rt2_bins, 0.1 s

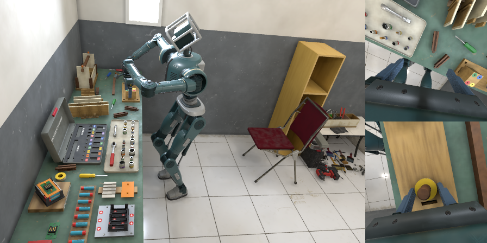R 290 -520 32, 7 34 -94, 98 -20 0, 56. L 414 -41 214, 0 0 -100, 0 -100 0, 110. Base. Camera 784 1627 1143, -37 -75 -56, -92 37 11

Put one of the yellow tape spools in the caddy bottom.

0 128 128 128 128 128 128 113 128 128 128 128 128 128 0 128 128 128
